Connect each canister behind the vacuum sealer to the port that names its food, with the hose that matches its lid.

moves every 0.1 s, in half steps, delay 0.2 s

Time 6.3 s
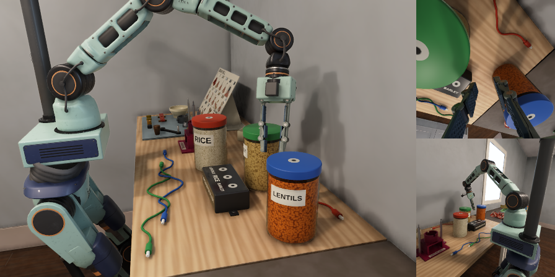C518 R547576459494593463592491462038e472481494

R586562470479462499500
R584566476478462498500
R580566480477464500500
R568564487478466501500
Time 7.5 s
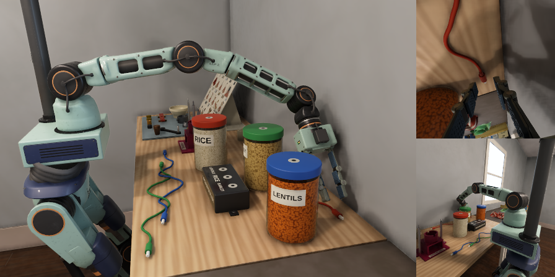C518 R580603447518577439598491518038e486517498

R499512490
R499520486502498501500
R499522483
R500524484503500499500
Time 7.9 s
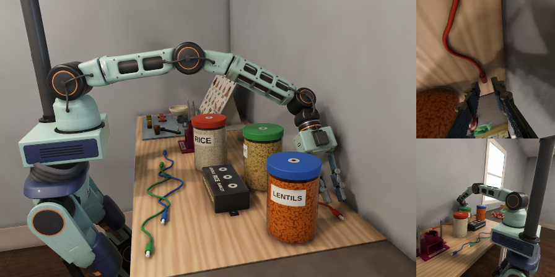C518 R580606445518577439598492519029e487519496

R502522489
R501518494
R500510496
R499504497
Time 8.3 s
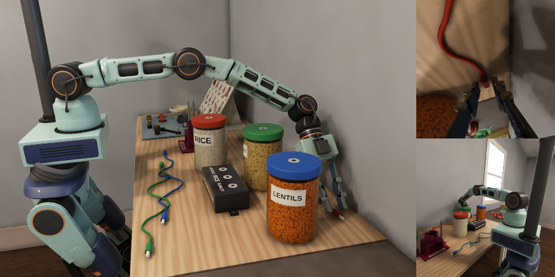C518 R580610443518578440598491518029e487523494

R500502500
hold
R500502500500500500471
hold
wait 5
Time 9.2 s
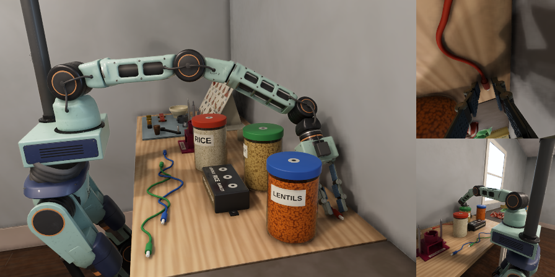C518 R580611442518578440598491518029e487523494

hold
hold
hold
hold
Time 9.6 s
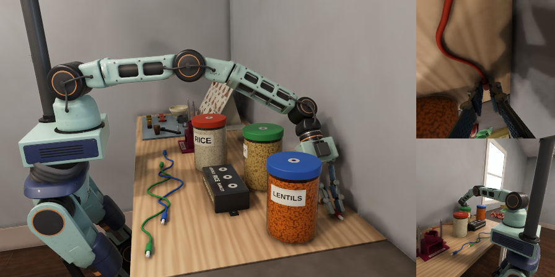C518 R580611442518578440598491518015e487523494

hold
R499492502
R497480505504502498500
R492462514511504490500
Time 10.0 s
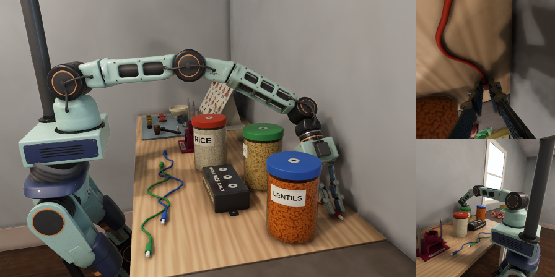C518 R580611442518578440598491518014e487522494

R483446520518506485500
R474428531523508481500
R466418540527510479500
R461414549528512480500
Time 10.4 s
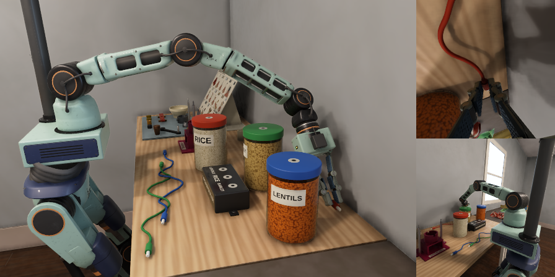C518 R577602446524581447597481514014e483502495

R456416550530512481500
R455416552531512484500
R451416554533512485500
R448422555533512485500
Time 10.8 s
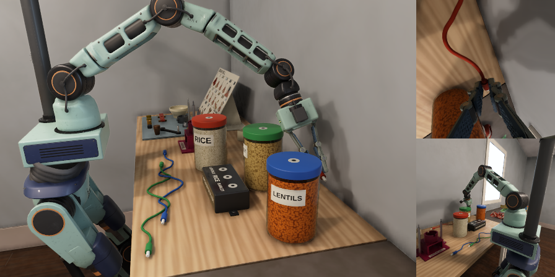C518 R569583456535586463593463500014e468475493

R445424556533512485500
R441426555533512487500
R438430556535512488500
R431436556537512489500
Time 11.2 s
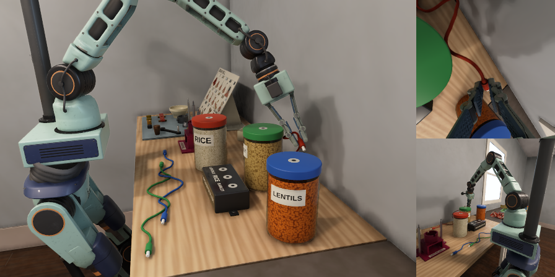C518 R557566469544588480587453483014e450458490

R428442554536510491500
R421454553536510491500
R417468548536510494500
R414492539536510494500
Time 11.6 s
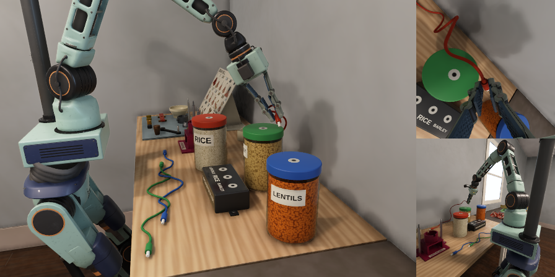C518 R541552481551586498580452463014e429447487

R414514527535508496500
R424540510535508496500e465496477
R434562493537508497500e491508445
R449578476537508497500
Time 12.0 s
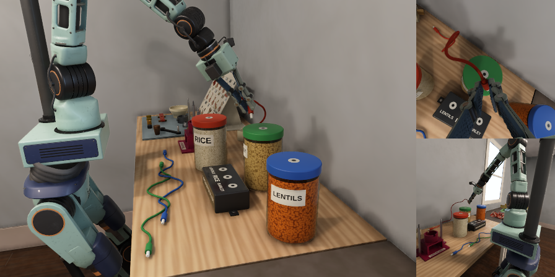C518 R522553488555582515574460446014e414443485

R459588464536508498500
R470590461536506498500
R480588460535506500500
R486580461534506502500
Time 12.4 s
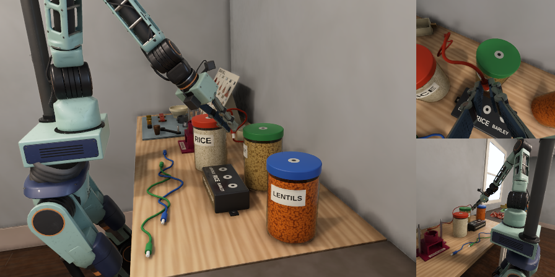C518 R511571483558574534570476432014e417453457

R490568466533506503500
R496548476524504503500
R498530487515502502500
R499514495506502501500
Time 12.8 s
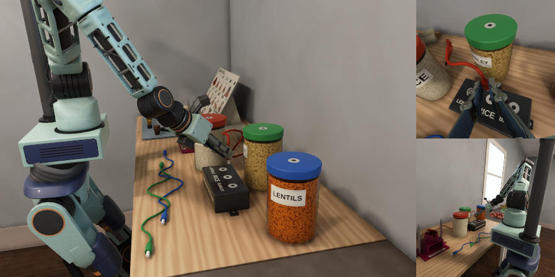C518 R508587475559564549567495426014e420471435

hold
hold
hold
hold
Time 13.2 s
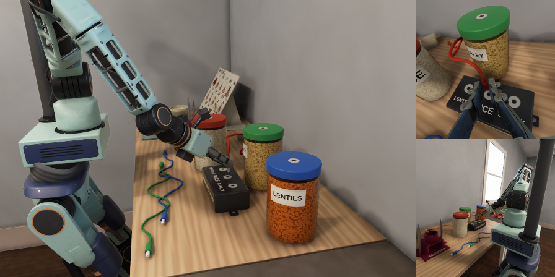C518 R508590473560562551566499425014e420473433

hold
hold
R498508499
R497516498501500498500
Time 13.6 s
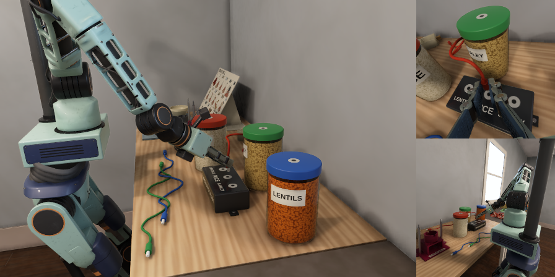C518 R508590474560562551566499425014e420473433

R495518497
R497518498
R498516499
R500514500
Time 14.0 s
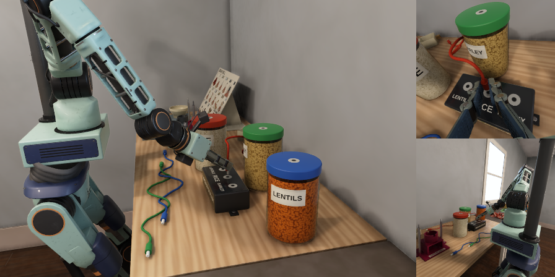C518 R508593473560561552566498425014e420477430

R500512500
R500512500
R500510500
R500510500
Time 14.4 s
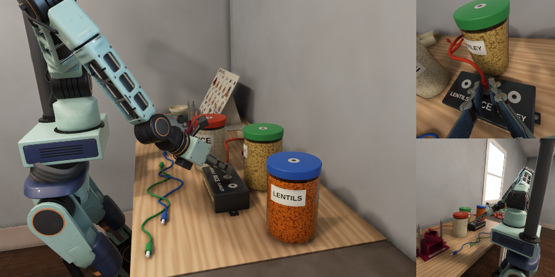C518 R507595473560561552566498425014e420479428

hold
hold
R500516500497500505500
R500522500
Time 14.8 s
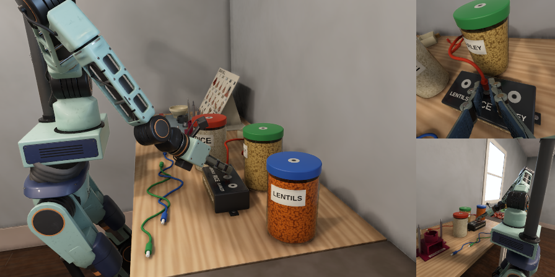C518 R507596473560561552566498425014e420479428

R500528500494502506500
R499532497
R499536497495502509500
R499530497
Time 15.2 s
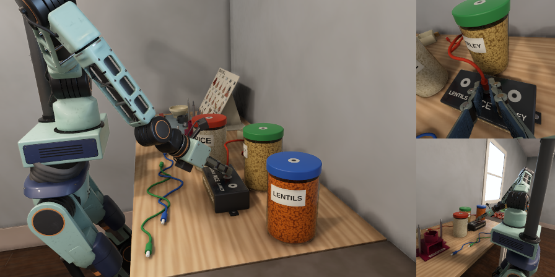C518 R507597473560562551566497425014e420481427

R499530497494500510500
hold
R499524497496500507500
R498514499497500505500
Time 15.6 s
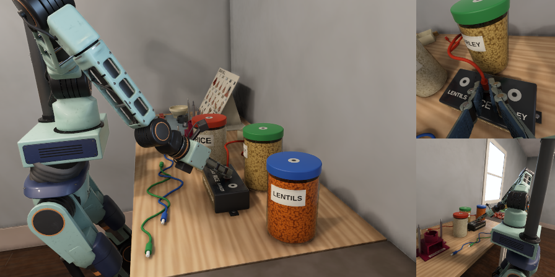C518 R507598473560561551566498425014e421481427

R500506500499500502500
R500498500500500500500
R500496500
hold
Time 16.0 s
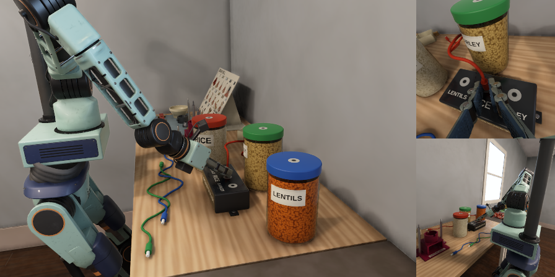C518 R507598473560561552566498425014e420481427

hold
R500498500500500500517
R500500500
hold
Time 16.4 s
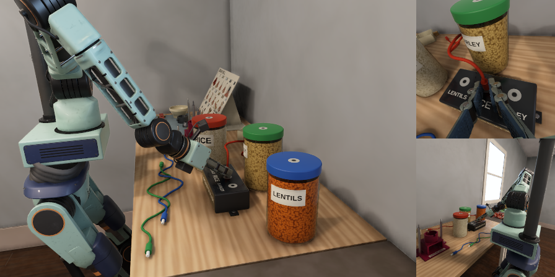C518 R507598473560561551566498425015e420481427

hold
hold
R500502500
hold
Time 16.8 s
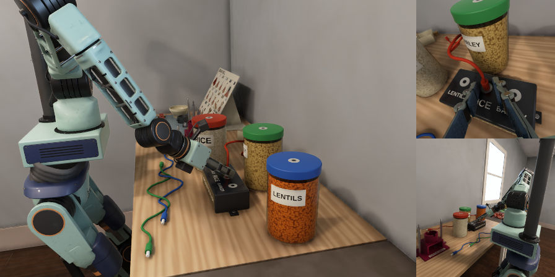C518 R508598473560561551566498425032e420481427

hold
hold
R496494495500500500506
R489484491
R480466486504504505500
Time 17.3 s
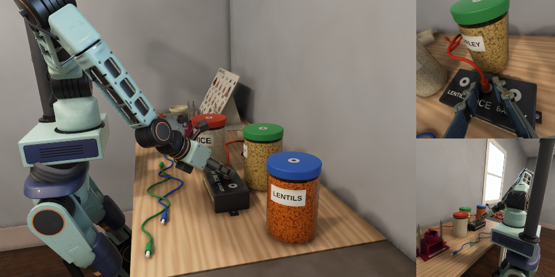C518 R507597473560561551566498425032e420480427

R478450487510510511500
R481432493518518520500
R488420504526524527500
R499416521528526531500
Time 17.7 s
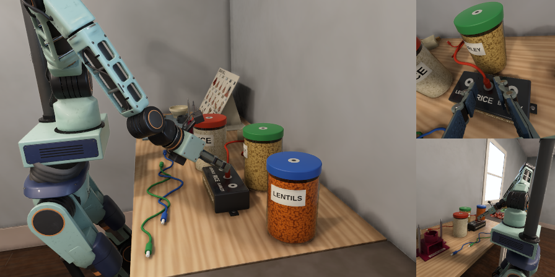C518 R503587470559562551559509420038e418468437

R511418537529528534500
R522430553527528533500
R531442565527528533500
R536460573529530534500
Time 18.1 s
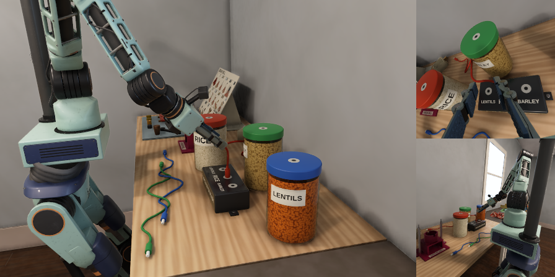C518 R504569477555566552536538415038e418453458

R540472580529532534500
R544484582526532534500
R544494582526532534500
R542504581524532533500
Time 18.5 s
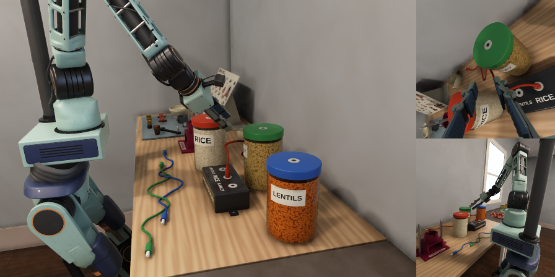C518 R513562495550569553503560420038e422449470

R542512581524532533500
R542518581524532533500
R543524580522534534500
R541528576522534534500
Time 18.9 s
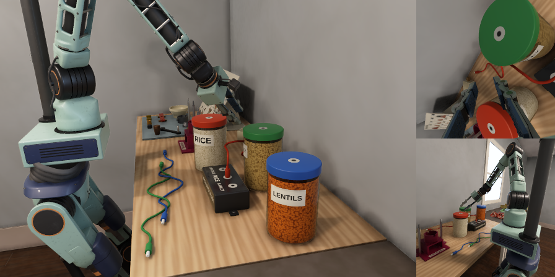C518 R523565513545571555469569435038e432451473

R540532578522534534500
R540536573519534535500
R538538572519536535500
R537542571519536535500
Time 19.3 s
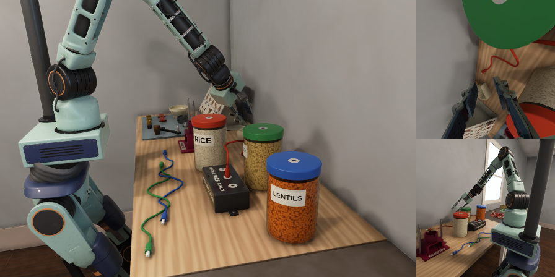C518 R532571529540574555437565458038e445457479

R536546568519536535500
R535548566517536534500
R534552567517536534500
R535554566514536534500
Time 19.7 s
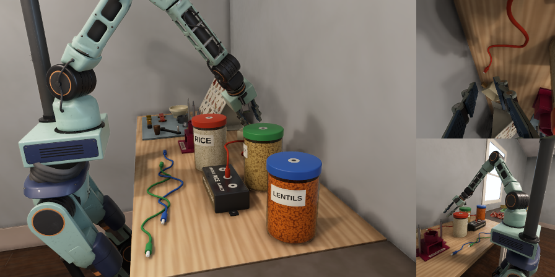C518 R540581545534576556414549486038e458465489

R535556563514538534500
R529558560514538534500
R527558551514538534500
R525554543514536532500
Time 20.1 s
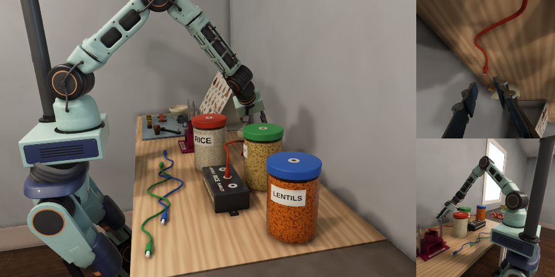C518 R547593559529578556404525515038e469476502

R519546535511532528500
R513532522508524519500
R509520512504514512500
R502508504501506505500
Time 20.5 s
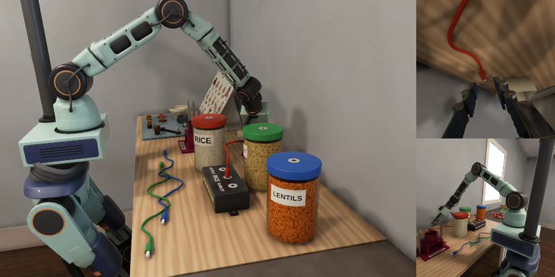C518 R552603567525579556408502538038e475486511

R502502501
hold
hold
R503508502501500498491
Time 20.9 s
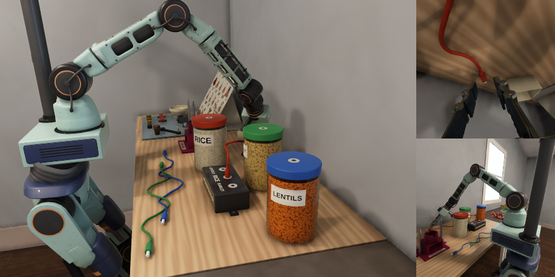C518 R552604567525579556409500541038e475488512

R507518504501498498500
R509528508
R510532511
R507526509
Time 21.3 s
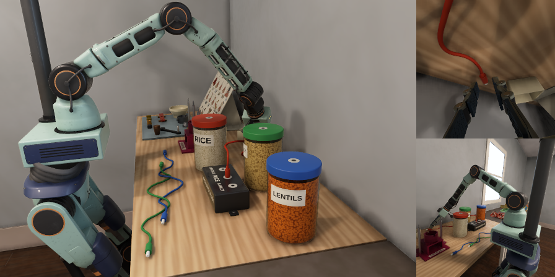C518 R554608568525579556408500540029e477491512

R504518505
hold
hold
hold
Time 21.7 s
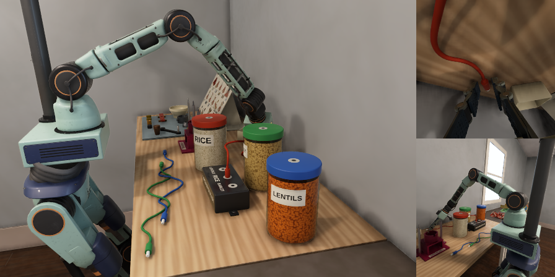C518 R555612570525579556408500540029e479495513

R500500500500500500471
hold
hold
hold
hold
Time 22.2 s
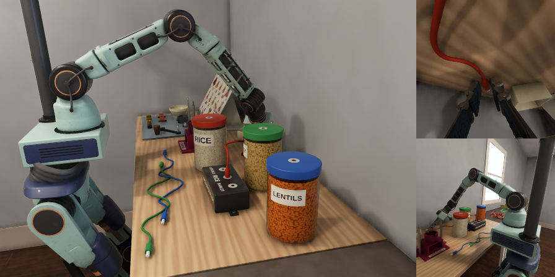C518 R555612570525579556408500540016e479495513

hold
hold
hold
R500492500496498500500
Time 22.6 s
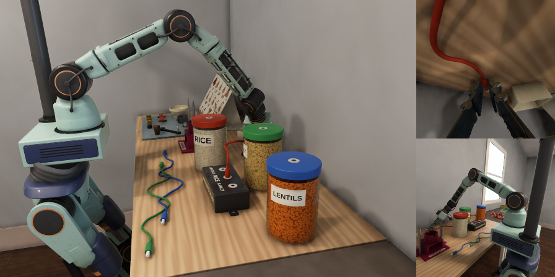C518 R555612570525579556408500540014e479495513

R496480500491498499500
R489462498480496495500
R481446493466494494500
R473426486457492493500
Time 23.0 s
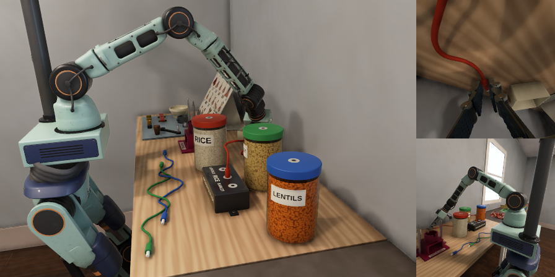C518 R553608569525582551408505538014e475489518

R465412481453490493500
R455408473452490494500
R449406469451490496500
R443410466450490498500
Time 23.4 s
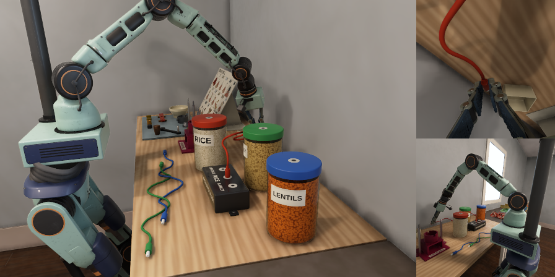C518 R546590565528593524406521528014e457474536

R441414462449488500500
R438420460450488502500
R434426458450490505500
R429432455449490507500
